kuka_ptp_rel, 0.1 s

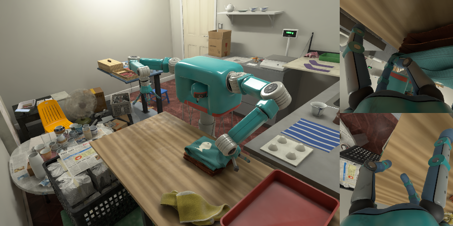R joints 75 71 -62 133 97 -91 3, 334 -241 146, 0 -1 -100, 26 97 -1, 30, tips 0 -22 124, 90 0 114, 0 21 123, -96 0 109. L joints 80 84 -108 95 -51 92 19, 283 441 64, -66 -25 -71, 73 2 -68, 0, tips 0 -5 121, 76 0 122, 0 -10 126, -83 0 119. Torso joints 474. Base. Camera 1027 943 760, -53 -71 -46, -78 62 -7

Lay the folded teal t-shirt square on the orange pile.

L: PTP_REL {A1 -0.21, A2 0.79, A3 0.29, A4 0.90, A5 -0.42, A6 -1.59, A7 -0.22}
